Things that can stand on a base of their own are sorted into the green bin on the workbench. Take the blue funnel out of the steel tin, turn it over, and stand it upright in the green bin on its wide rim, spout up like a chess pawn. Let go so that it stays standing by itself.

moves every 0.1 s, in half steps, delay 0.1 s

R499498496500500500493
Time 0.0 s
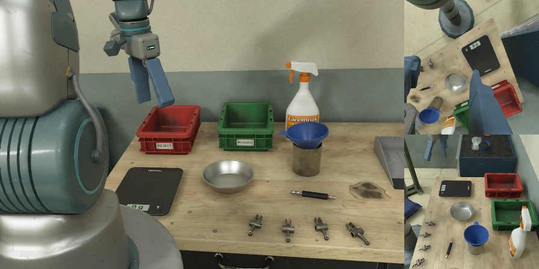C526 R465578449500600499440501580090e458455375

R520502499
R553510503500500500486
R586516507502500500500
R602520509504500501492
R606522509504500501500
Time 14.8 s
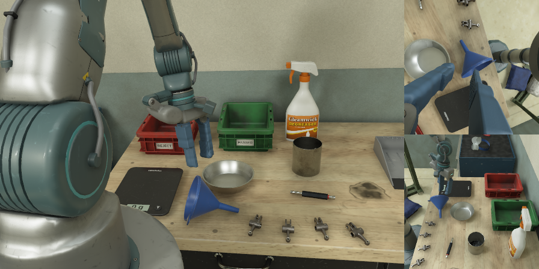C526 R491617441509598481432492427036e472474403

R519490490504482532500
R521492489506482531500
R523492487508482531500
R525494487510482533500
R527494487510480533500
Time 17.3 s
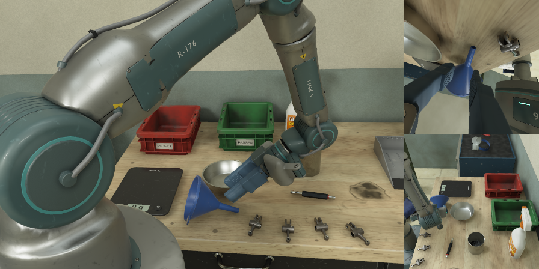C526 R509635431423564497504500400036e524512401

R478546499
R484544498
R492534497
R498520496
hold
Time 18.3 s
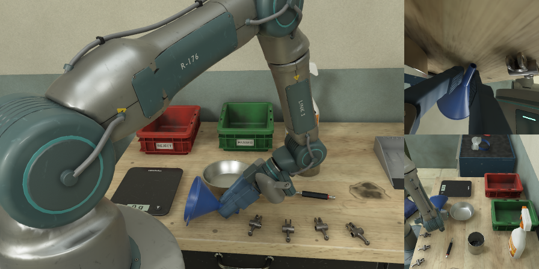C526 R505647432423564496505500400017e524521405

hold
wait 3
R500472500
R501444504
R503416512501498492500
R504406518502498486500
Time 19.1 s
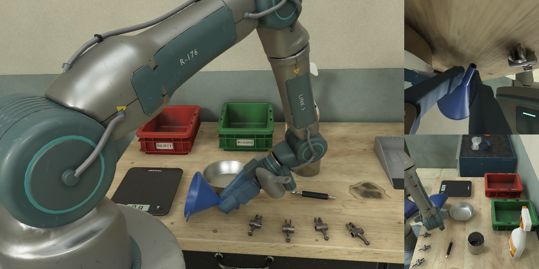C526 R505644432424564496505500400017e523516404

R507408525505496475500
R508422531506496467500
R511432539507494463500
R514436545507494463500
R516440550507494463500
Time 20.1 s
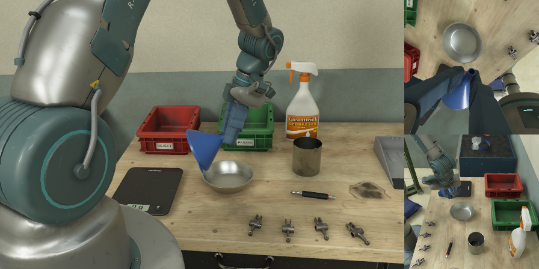C526 R512608455473596501514505401018e494478398

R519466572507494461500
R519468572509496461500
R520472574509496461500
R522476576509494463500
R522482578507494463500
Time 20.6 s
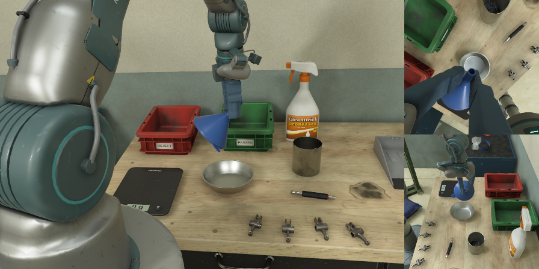C526 R518600474507600506520505402017e483476402

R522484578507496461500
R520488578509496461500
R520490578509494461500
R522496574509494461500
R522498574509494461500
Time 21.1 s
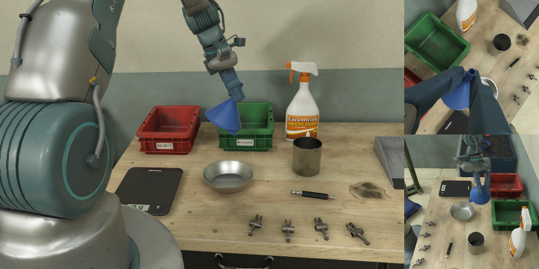C526 R524597495539591513526503404017e476483411

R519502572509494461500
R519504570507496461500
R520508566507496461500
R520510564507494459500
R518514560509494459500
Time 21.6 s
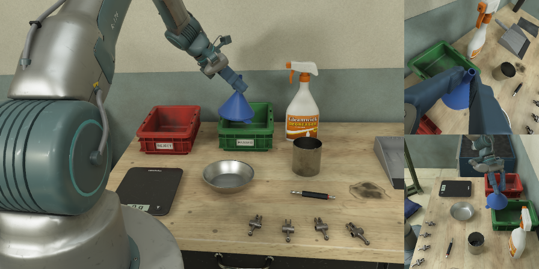C526 R529597515566572521531499405017e471498423

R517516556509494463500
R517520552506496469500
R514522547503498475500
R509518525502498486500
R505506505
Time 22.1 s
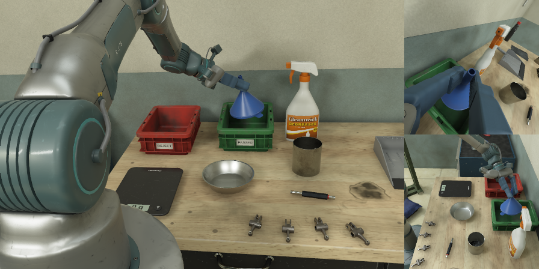C526 R533602531583548527533495406017e468520433

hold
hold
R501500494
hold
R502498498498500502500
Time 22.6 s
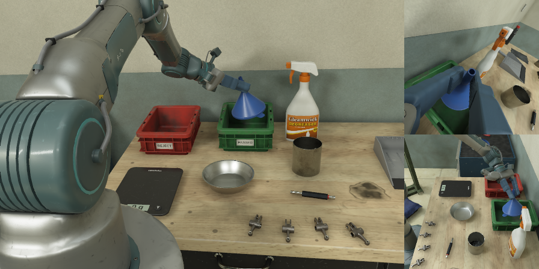C526 R533603533584546528534495406017e468523434

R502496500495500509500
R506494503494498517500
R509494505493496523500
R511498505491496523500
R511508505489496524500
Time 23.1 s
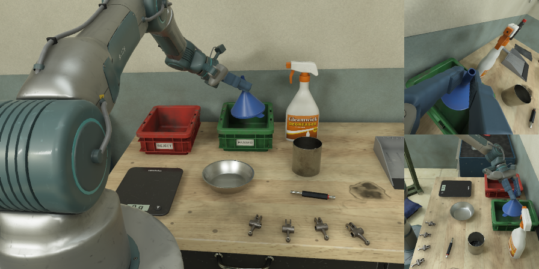C526 R534603534580553527535494407017e470522433

R508532503492498519500
R504562501
R500576498
R498574496
R497560494500498500500
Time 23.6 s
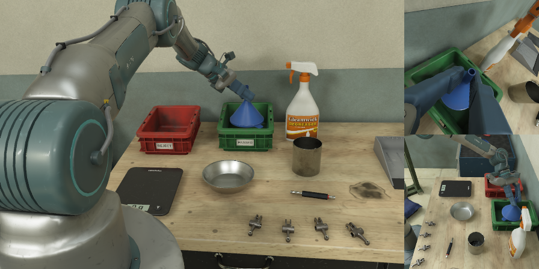C526 R537615535570567524538494408017e474531435

R499548494
R501536494
R499526494
R499516496
hold
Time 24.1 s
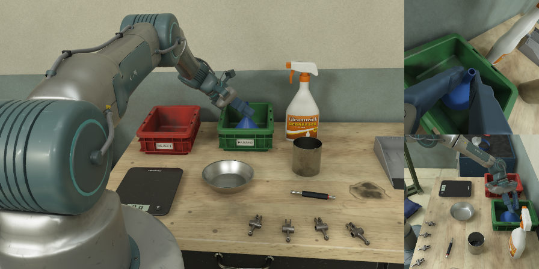C526 R537627535570567525538493408017e474541436

hold
hold
R499498494500500502519
hold
hold
hold
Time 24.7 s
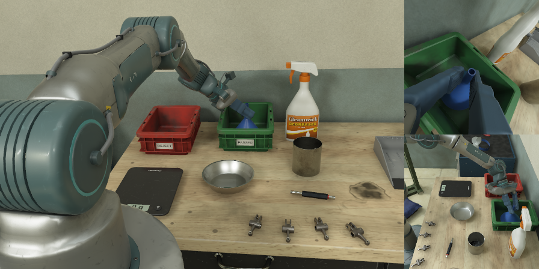C526 R537629535570567525539494408018e474541436

hold
hold
R493488491
R482474482
R471452477500500500540
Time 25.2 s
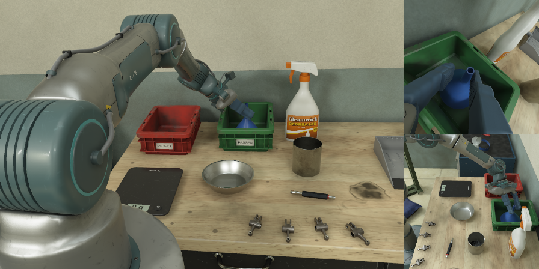C526 R536628535570567525539494408036e474540436

R465434476500502500540
R463422479500502500540
R463412480500500500535
R470412484
R474422487
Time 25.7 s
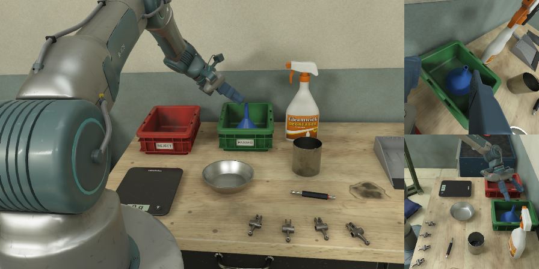C526 R527610530570567525539494408090e469520433

R483446490
R491472493
R499490496
hold
hold
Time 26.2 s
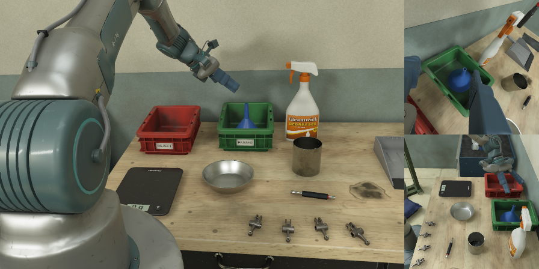C526 R524601529570567525538494408090e467511430

hold
hold
R501496496
hold
hold
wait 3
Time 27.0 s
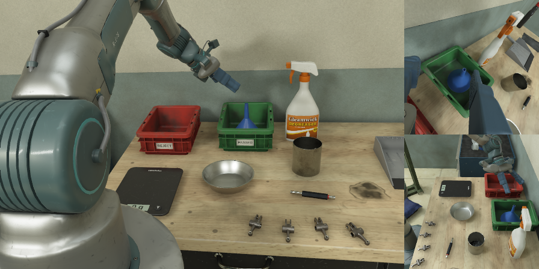C526 R524601529570567525538494408090e467511430

hold
hold
hold
hold
hold
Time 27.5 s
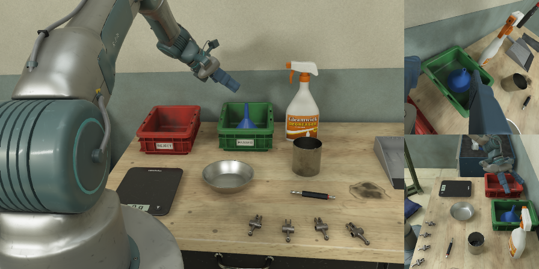C526 R524601529570567525538494408090e467511430

done
